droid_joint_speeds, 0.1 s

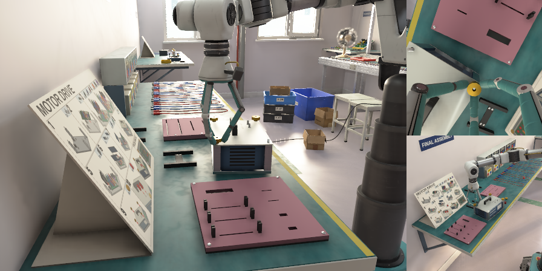R joints 79 9 -84 55 -102 87 -120, 629 46 97, 0 0 -100, 97 -24 0, 21, tips 0 -18 199, 15 8 199, -14 8 199. Torso joints 420. Base. Camera 876 765 361, -27 -91 -32, -96 29 -1

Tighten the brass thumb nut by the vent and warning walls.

[-0.05, 0.00, 0.08, 0.00, -0.05, 0.04, 2.16, 0.97, 0.000, 0.017, -0.004, -0.017, -0.009, -0.012, 0.016, -0.004, -0.015, 0.000, 0.000, 0.000, 0.00]
